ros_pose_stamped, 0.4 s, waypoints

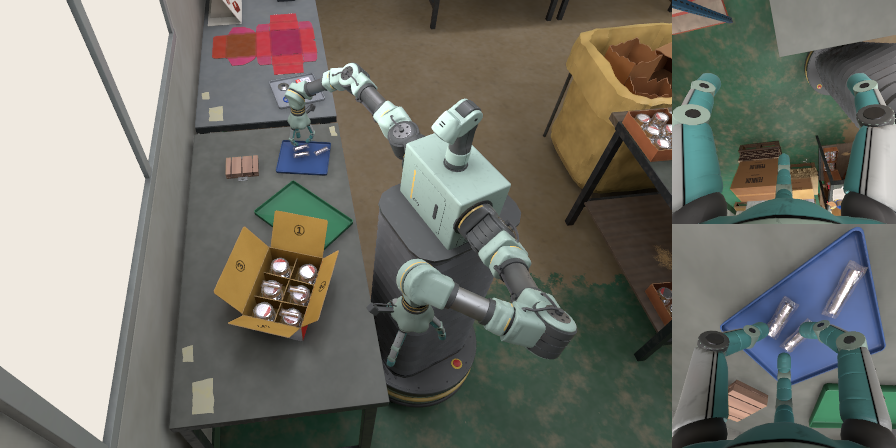R 184 -772 886, 0 0 -100, 8 100 0, 41, tips 0 -28 146, 25 14 147, -25 15 146. L 383 342 1241, 0 0 -100, 0 -100 0, 142, tips 0 82 147, 71 -41 147, -71 -41 147. Base. Camera 773 745 2345, -28 -56 -78, -89 45 -1
right_pose: {position: {x: 0.1837, y: -0.7717, z: 0.8863}, orientation: {x: -0.042, y: -0.999, z: -0.001, w: 0.002}}
right_gripper: {position: 0.0410}
right_thumb: {thumb_x: 0.0000, thumb_y: -0.0283, thumb_z: 0.1463}
right_index: {index_x: 0.0247, index_y: 0.0143, index_z: 0.1465}
right_middle: {middle_x: -0.0246, middle_y: 0.0145, middle_z: 0.1464}
left_pose: {position: {x: 0.3830, y: 0.3421, z: 1.2410}, orientation: {x: -1.000, y: 0.000, z: 0.000, w: 0.001}}
left_gripper: {position: 0.1421}
left_thumb: {thumb_x: 0.0000, thumb_y: 0.0820, thumb_z: 0.1466}
left_index: {index_x: 0.0711, index_y: -0.0410, index_z: 0.1465}
left_middle: {middle_x: -0.0711, middle_y: -0.0410, middle_z: 0.1465}
base: {forward: 0.0000, left: 0.0000, turn_left: 0.000}

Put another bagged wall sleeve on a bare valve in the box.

right_pose: {position: {x: 0.1823, y: -0.7712, z: 0.8384}, orientation: {x: -0.042, y: -0.999, z: -0.001, w: 0.002}}
right_gripper: {position: 0.0435}
right_thumb: {thumb_x: 0.0000, thumb_y: -0.0302, thumb_z: 0.1463}
right_index: {index_x: 0.0252, index_y: 0.0147, index_z: 0.1463}
right_middle: {middle_x: -0.0256, middle_y: 0.0145, middle_z: 0.1464}
base: {forward: -0.0001, left: -0.0001, turn_left: 0.000}
